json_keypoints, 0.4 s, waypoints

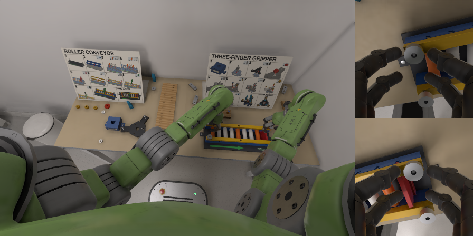R 453 -452 79, 0 0 -100, -24 -97 0, 32, tips 19 -24 147, 18 24 146, -18 23 146, -18 -23 146. L 452 -133 77, 0 0 -100, -25 -97 0, 31, tips 18 24 146, 18 -23 146, -18 -23 146, -18 24 146. Base. Camera 98 2 802, 47 4 -88, 8 -100 0
{"right": {"points": [453.2, -452.8, 198.7, 459.0, -427.3, 78.7, 446.5, -477.4, 78.6], "thumb": [18.8, -23.9, 146.8], "index": [18.4, 23.7, 146.1], "middle": [-18.4, 23.1, 146.5], "ring": [-18.4, -23.1, 146.5]}, "left": {"points": [451.5, -132.6, 197.0, 445.2, -157.3, 77.0, 458.0, -108.1, 77.0], "thumb": [18.4, 23.7, 146.3], "index": [18.4, -23.2, 146.4], "middle": [-18.4, -23.1, 146.3], "ring": [-18.4, 23.5, 146.3]}, "base": [0.0, 0.0, 0.000]}

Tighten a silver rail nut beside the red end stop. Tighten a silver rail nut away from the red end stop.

{"right": {"points": [453.3, -452.1, 198.8, 458.4, -430.1, 78.7, 447.3, -474.8, 78.9], "thumb": [18.8, -18.9, 146.8], "index": [18.4, 20.7, 147.1], "middle": [-18.4, 19.1, 146.5], "ring": [-18.4, -19.1, 146.5]}, "left": {"points": [451.5, -132.0, 197.1, 445.8, -154.1, 77.1, 457.4, -110.4, 77.1], "thumb": [18.4, 19.7, 146.3], "index": [18.4, -19.2, 146.4], "middle": [-18.4, -19.1, 146.3], "ring": [-18.4, 19.5, 146.3]}, "base": [-0.1, 0.0, 0.000]}
